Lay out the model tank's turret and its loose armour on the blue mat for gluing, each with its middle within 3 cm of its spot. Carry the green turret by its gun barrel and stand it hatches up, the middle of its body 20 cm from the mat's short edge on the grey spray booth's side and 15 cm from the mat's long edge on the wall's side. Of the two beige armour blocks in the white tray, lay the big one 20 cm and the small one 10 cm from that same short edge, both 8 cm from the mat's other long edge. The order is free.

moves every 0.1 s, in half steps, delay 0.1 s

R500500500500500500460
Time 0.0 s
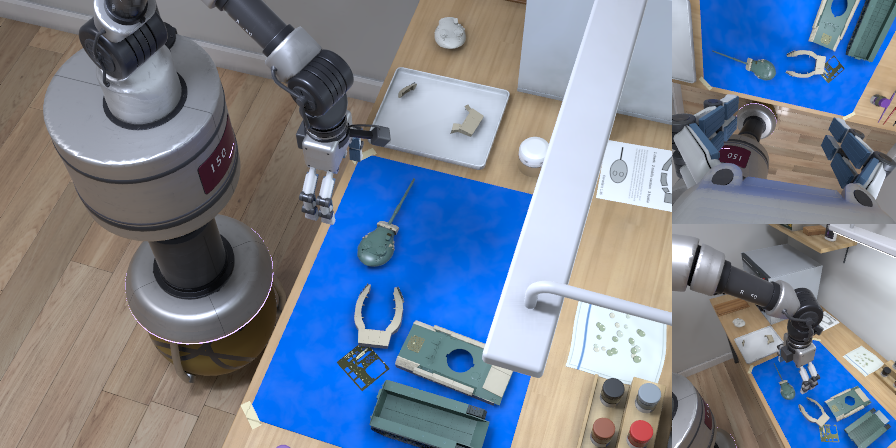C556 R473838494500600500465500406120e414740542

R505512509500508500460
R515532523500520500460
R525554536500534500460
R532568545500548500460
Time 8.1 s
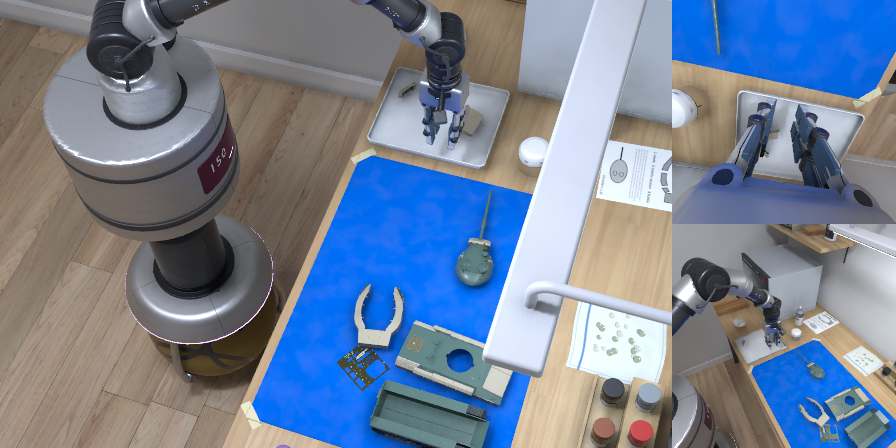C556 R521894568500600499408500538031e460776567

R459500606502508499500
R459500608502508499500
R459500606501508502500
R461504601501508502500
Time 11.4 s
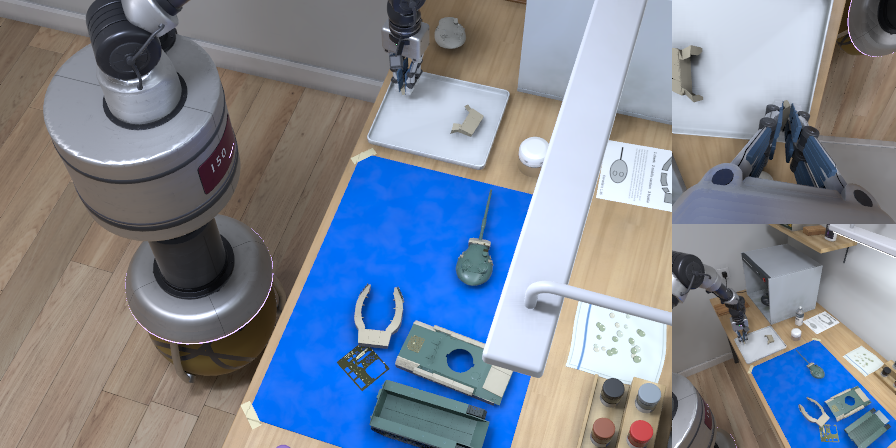C556 R506903609500600500412500547011e456776592

hold
R499496498
hold
hold
R494496473
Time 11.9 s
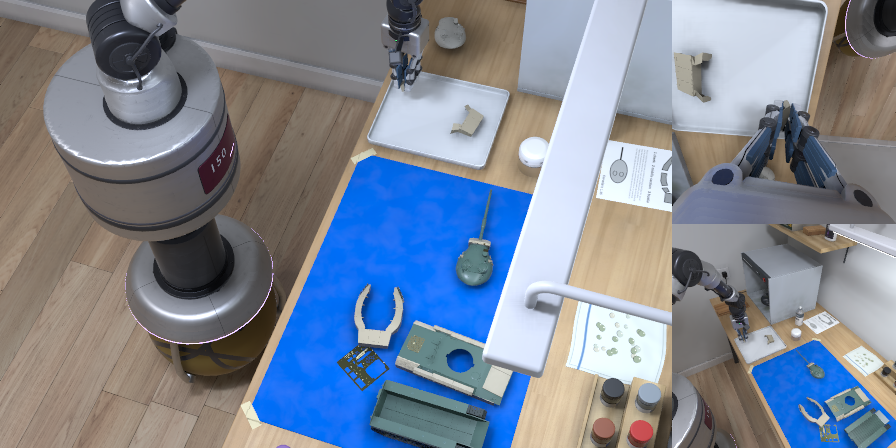C556 R506899607500600500412500547011e454773591

R487494443
R484490417
R480490404
R478494398
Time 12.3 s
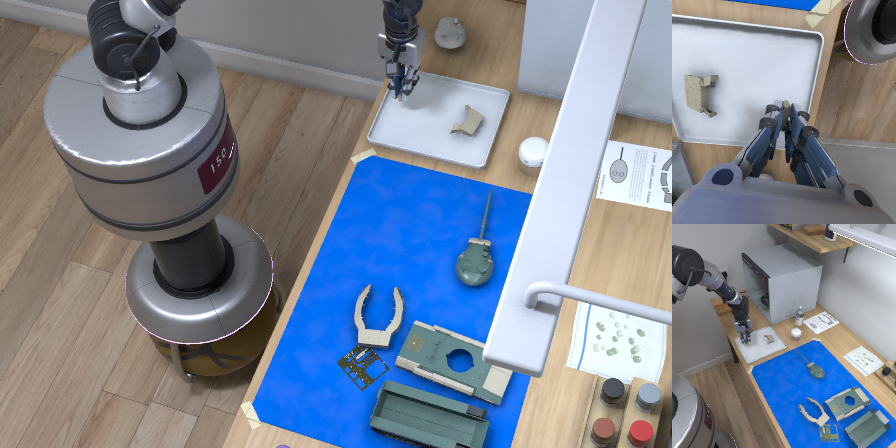C556 R504897597500600500412500547011e453769585

R477496396
R477498396
R477500396
R477500396
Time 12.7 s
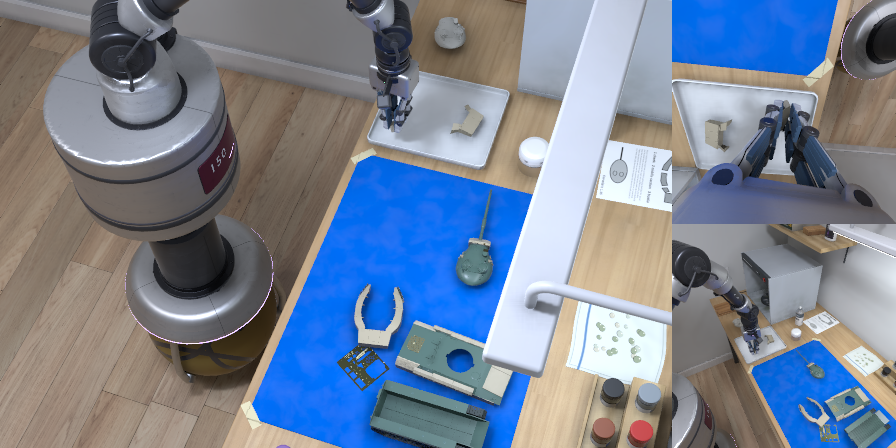C556 R499896576500600501412500547011e452765573

R477500396
R479502400
R480506406
R484516417
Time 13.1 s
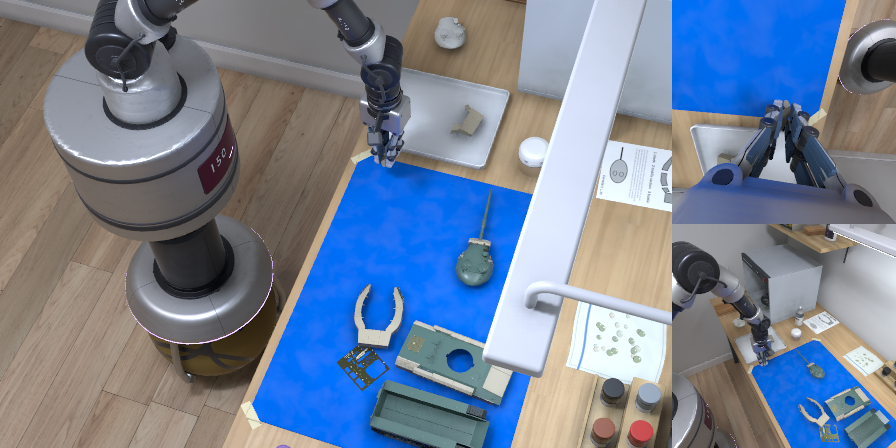C556 R494897555500600501412500547011e450763559

R484528434
R491538457
R496542478
R498538494
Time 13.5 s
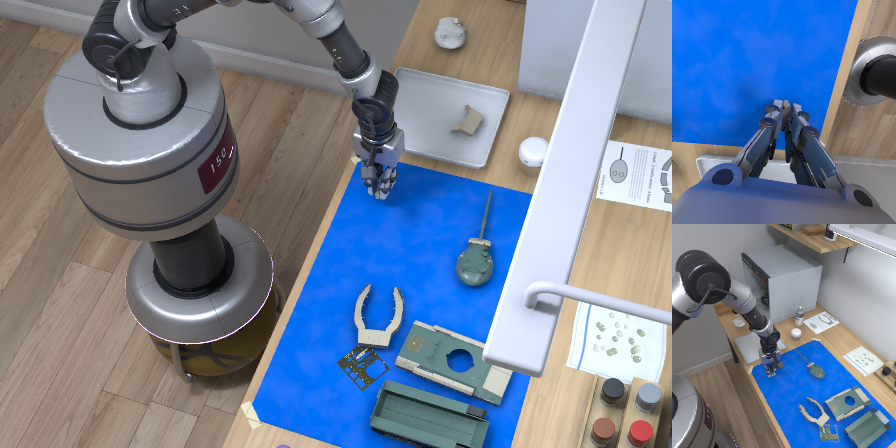C556 R491902540500600501412500547011e451766550

R499530498
R502516499
hold
hold
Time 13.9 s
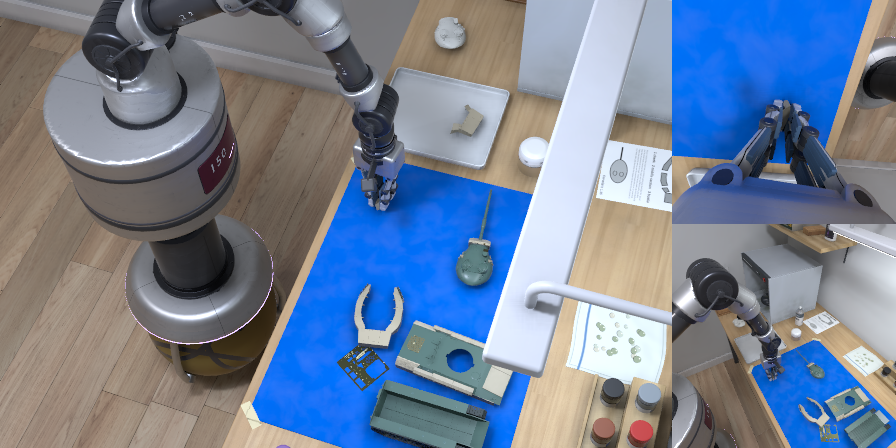C556 R491908539500600500412500547011e454771549

hold
hold
R500500500500500500540
R500498500500500500540
R500498500500500500540
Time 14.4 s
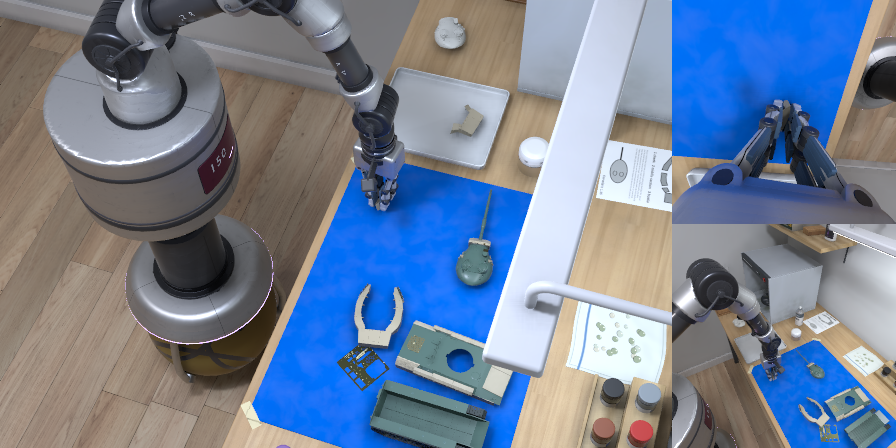C556 R491908539500600500412500547012e454771549

R500496500500500500540
R500480500500500500540
R503458503500498500540
R520440517500484500540
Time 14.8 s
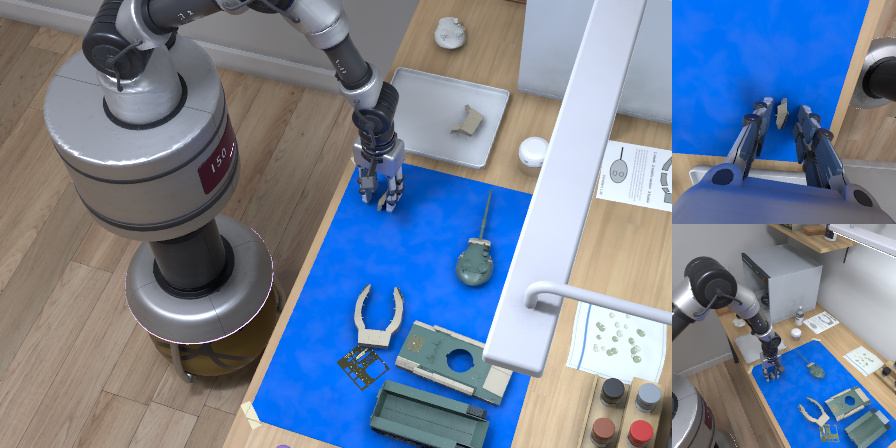C556 R491905539500600500412500547043e453770549

R540438536500466500534
R562456553500450500500
R570480561501442502500
R573496562501438502500
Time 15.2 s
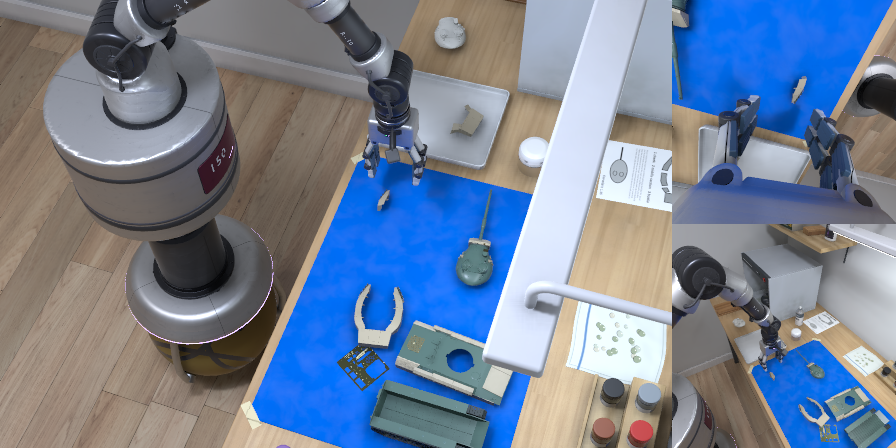C556 R500894547500600500403500522079e451764555

R570500561500436500500
R565500556499436498500
R564500554499438498500
R565500556502438499500
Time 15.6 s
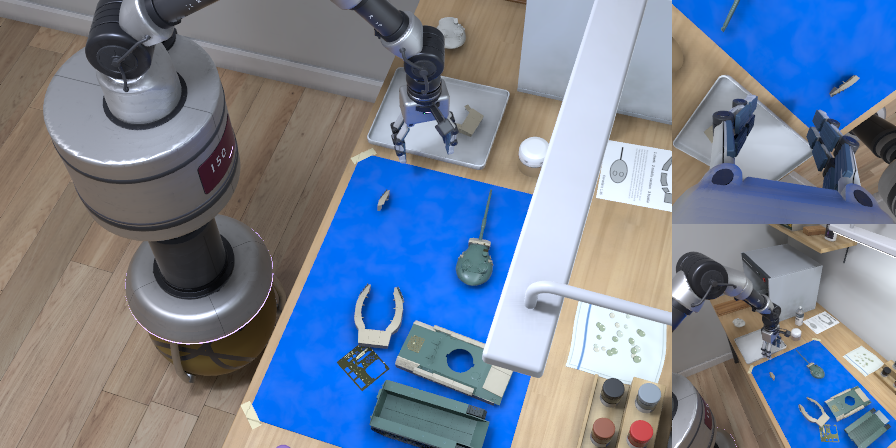C556 R514894559500600499403500477082e456771562

R565502556502436499500
R567502555502438499500
R570502559499438498500
R570504561499440498500
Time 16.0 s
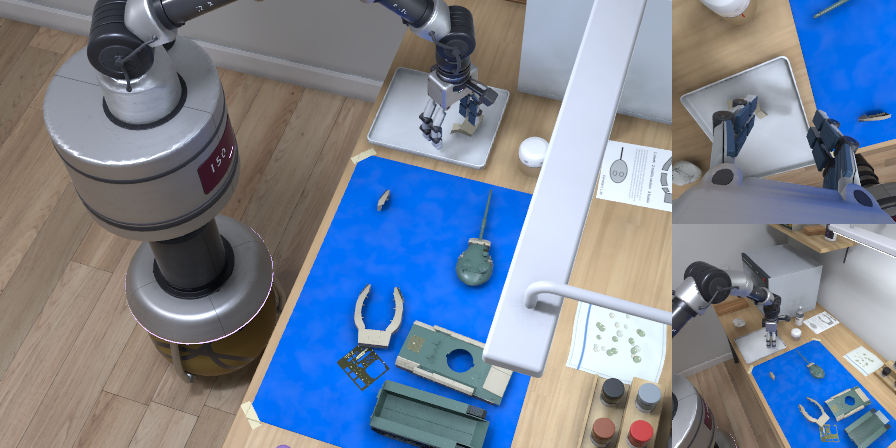C556 R528894571499600500423499436082e462780569

R565510558501446498500
R548522542502458499500
R531530526500470500500
R514524512499484498500
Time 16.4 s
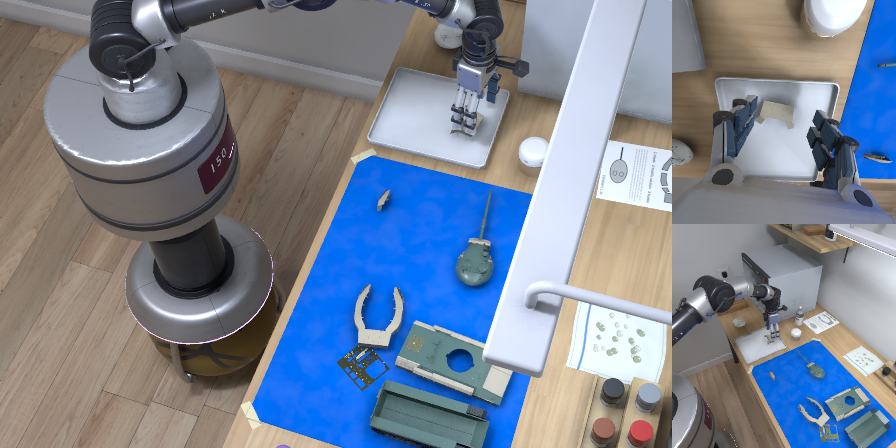C556 R540897581499600500450499413082e467795575

hold
hold
hold
R502518501500498500500
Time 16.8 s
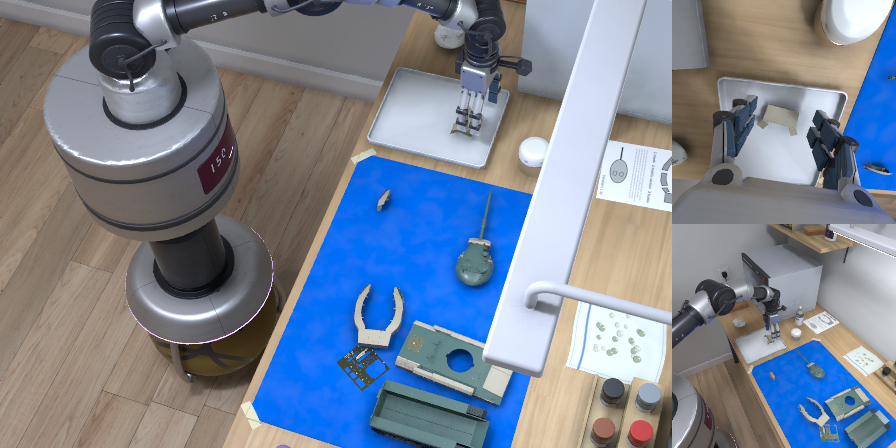C556 R541899582500600500454500411082e468799576

R504536501500496500500
R502546501
R502536499
R500520500
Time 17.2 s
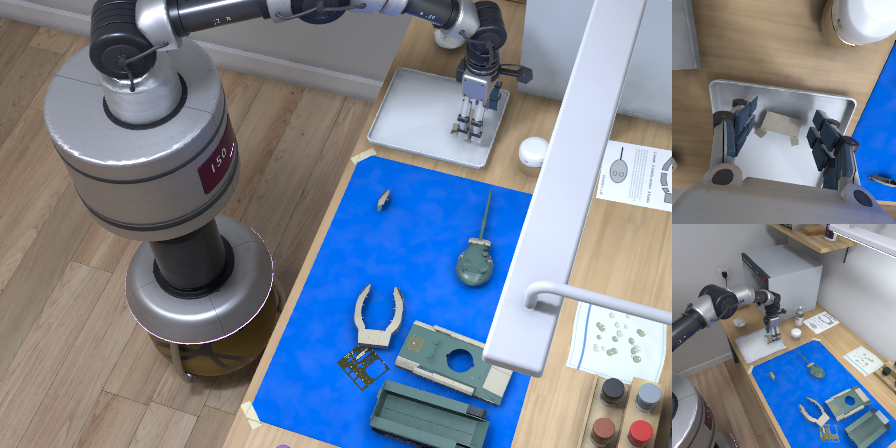C556 R542906582500600500456500410082e469804576

hold
hold
hold
R500500500500500500460
R500500500500500500460
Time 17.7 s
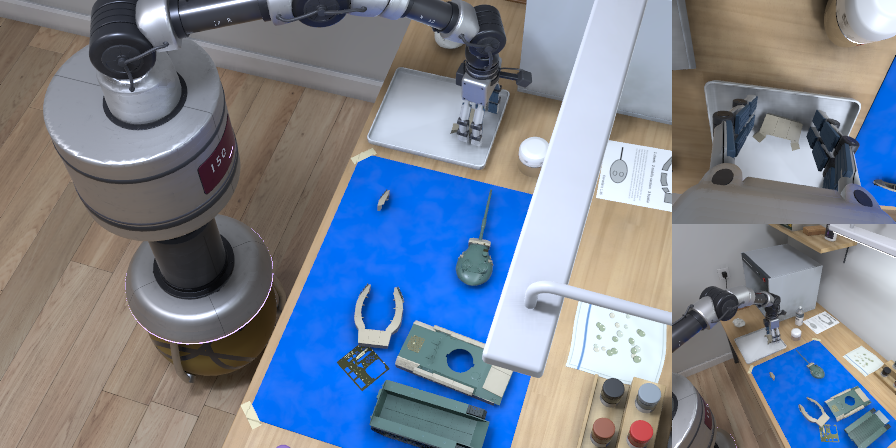C556 R542908582500600500456500410082e469806576

R500500500500500500460
R500500500500500500460
R500500500500500500460
R500500500500500500460
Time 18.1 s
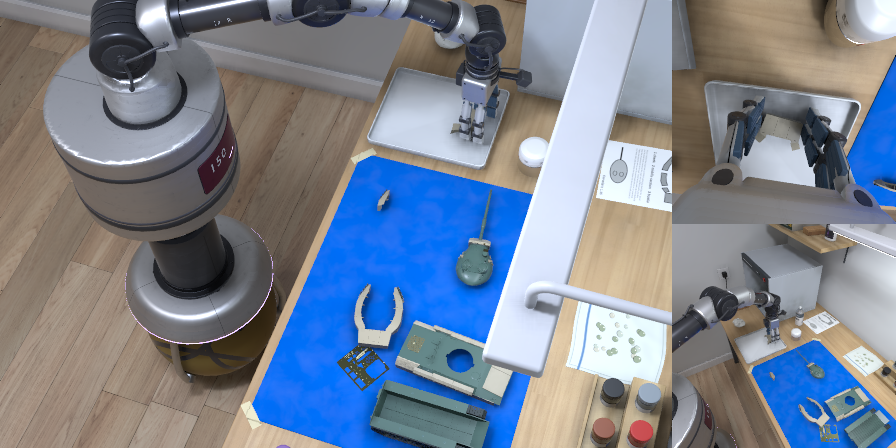C556 R542908582500600500456500410059e469806576

R500500500500500500490
R500500500500500500490
R500500500500500500490
hold
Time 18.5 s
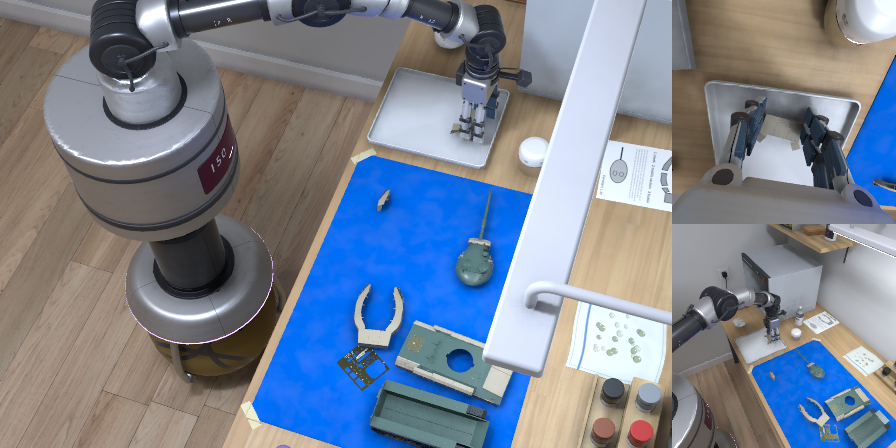C556 R542908582500600500456500410058e469806576

R500490500
R500474500
R497460497
R491458490
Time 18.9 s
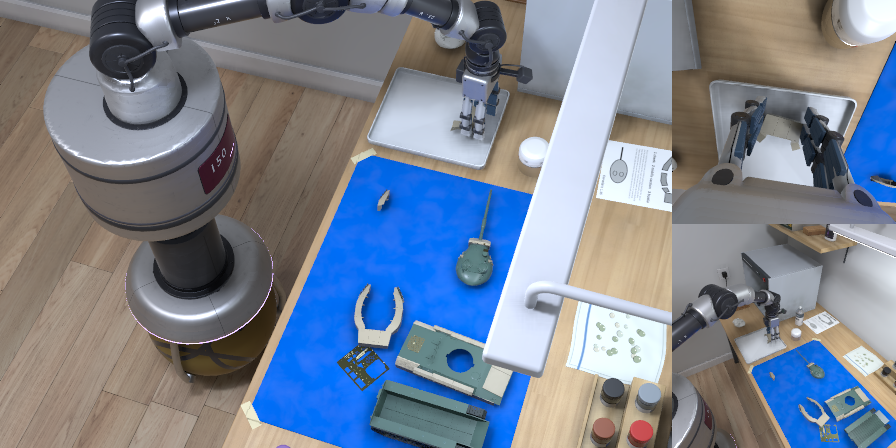C556 R542904582500600500456500410057e469804576

R493466490
R496482493
hold
hold
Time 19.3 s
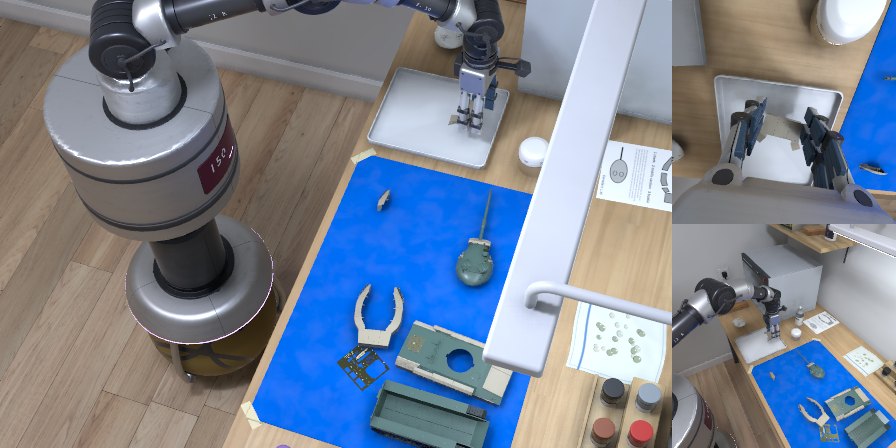C556 R540899581500600500456500410057e467797575

hold
R481498478
R463494453500502500500
R445490427502504499500
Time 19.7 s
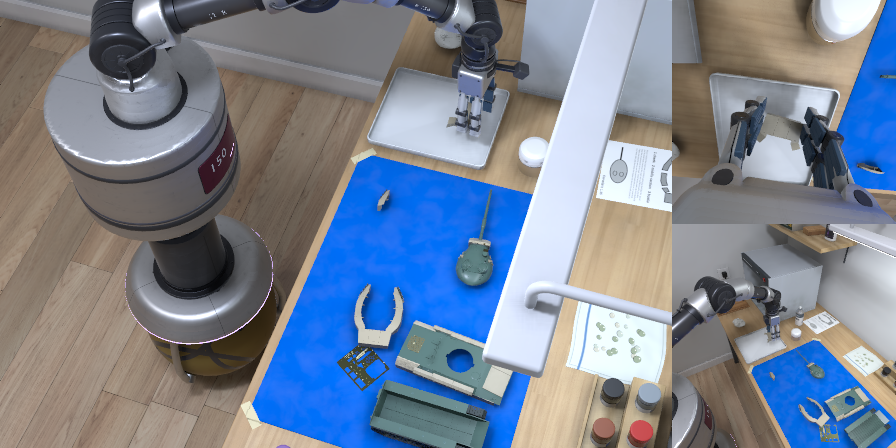C556 R538899578500600499456500410057e467795574

R436490417501506502500
R430494412
R432496412499504502500
R432498412500506500500
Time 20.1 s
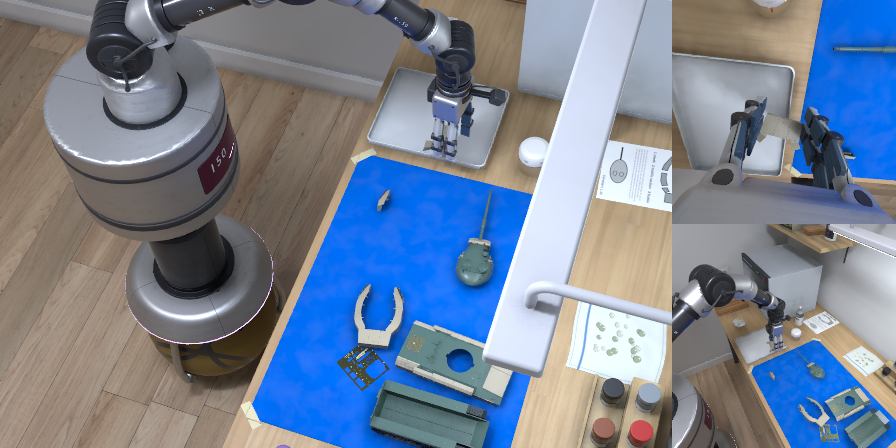C556 R525897561500600500453500412057e462782565

R433498414500506500500
R433500414498506501500
R431500410499506502500
R432500412499506502500
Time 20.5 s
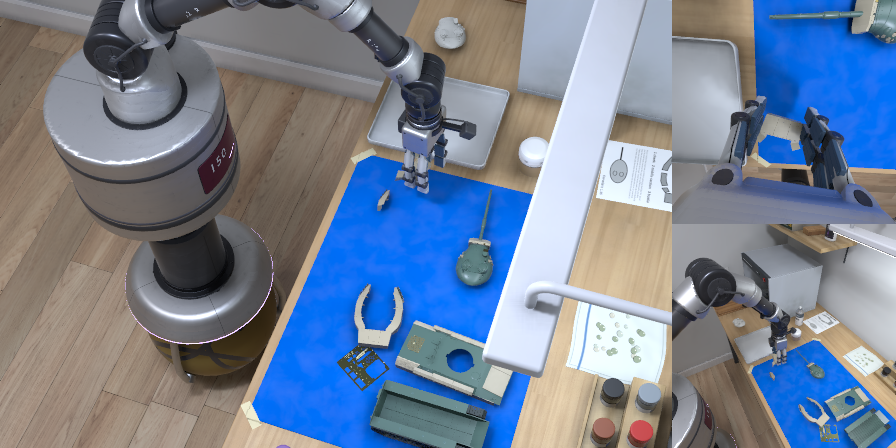C556 R511897543501600500449500414057e456773555

R433500414500506500500
R433502416500506500500
R436504419
R443514427499504502500
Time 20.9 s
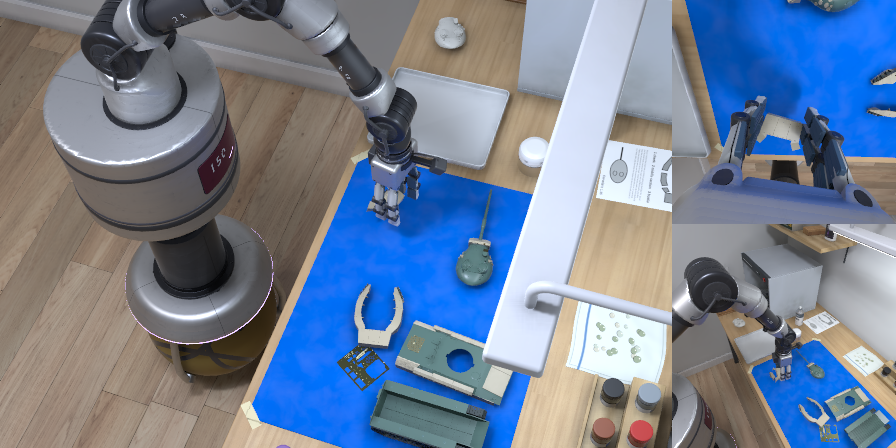C556 R496897525501600501446501416057e450768544

R453524441
R469536459
R485544477498502501500
R496542493
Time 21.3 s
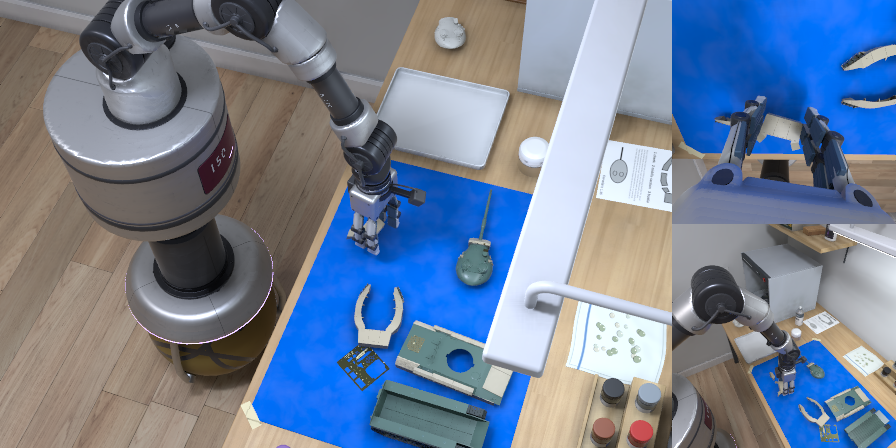C556 R488903514500600501444500417057e447769535

R499532498
R500516500
hold
hold
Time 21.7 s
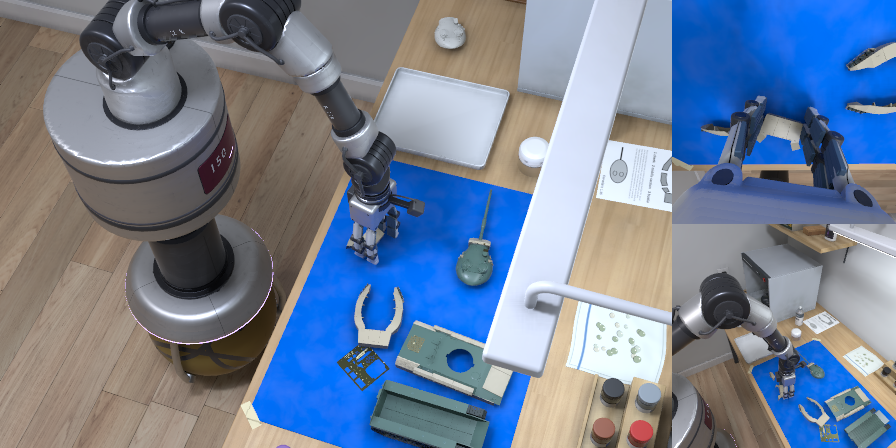C556 R487908513500600500444500417057e450774533

hold
R500500500500500500537
R500498500
hold
R502496499
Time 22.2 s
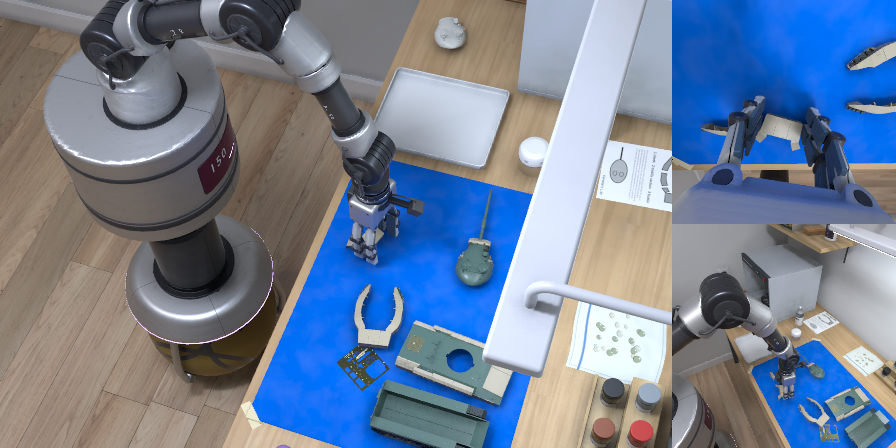C556 R487908514500600500444500417064e450774533

R500480500
R500458500
R495432504
R491416505
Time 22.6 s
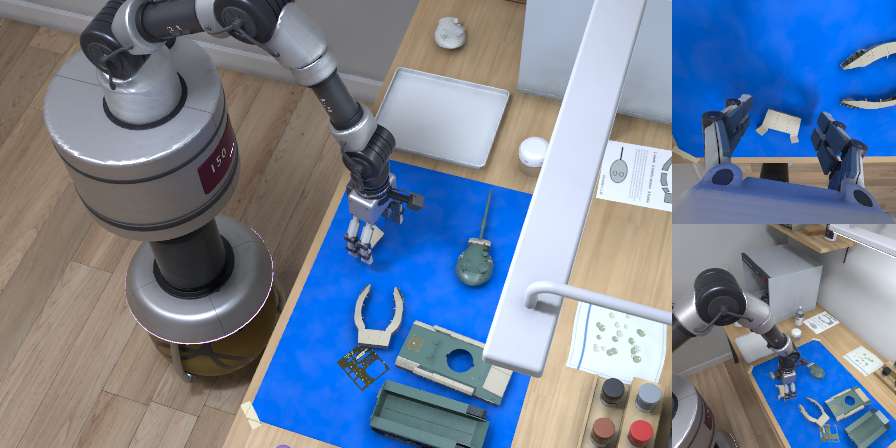C556 R487902514500600500444500417095e448770534

R480414510
R472422512
R472438512
R478456511
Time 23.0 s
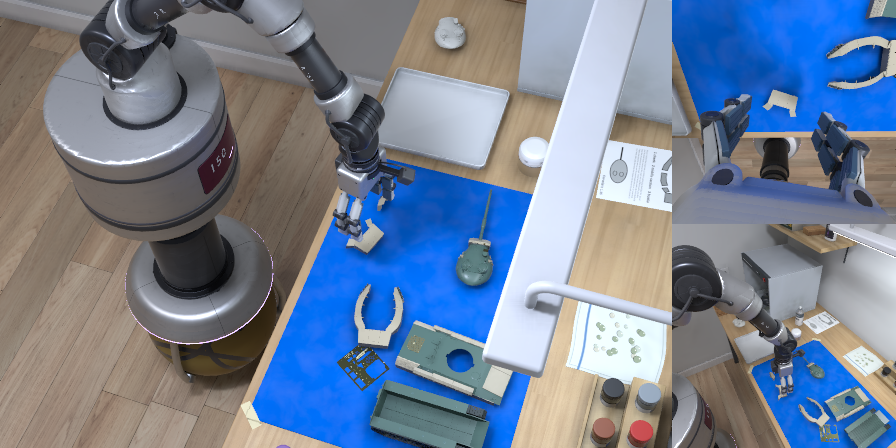C556 R483885516500600500444500417095e439757539

R488476508
hold
hold
hold
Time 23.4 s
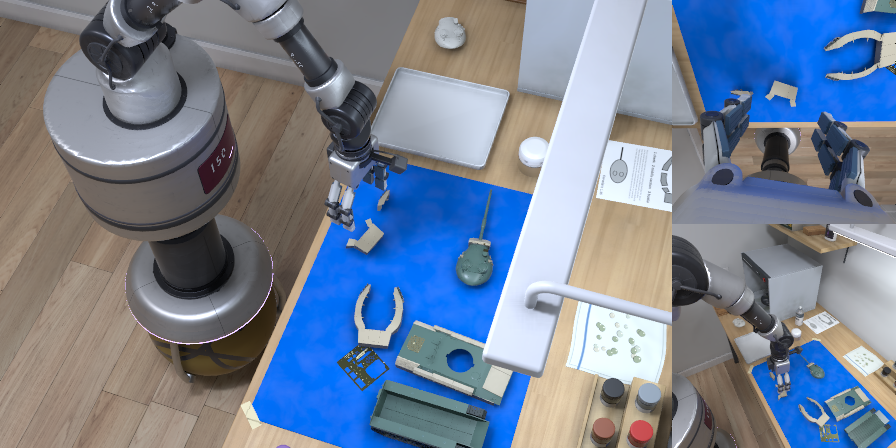C556 R481881517500600500444500417095e435753541

hold
hold
hold
hold
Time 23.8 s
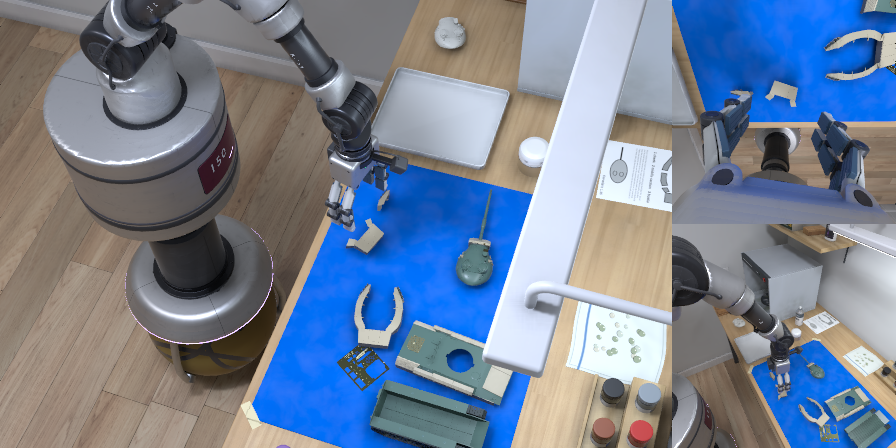C556 R481881517500600500444500417095e435753541

hold
hold
hold
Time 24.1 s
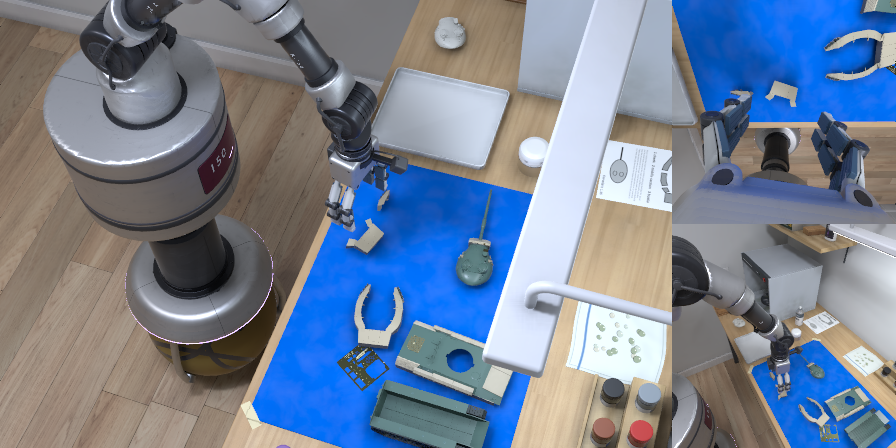C556 R481881517500600500444500417095e435753541

hold
hold
hold
hold
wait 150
done
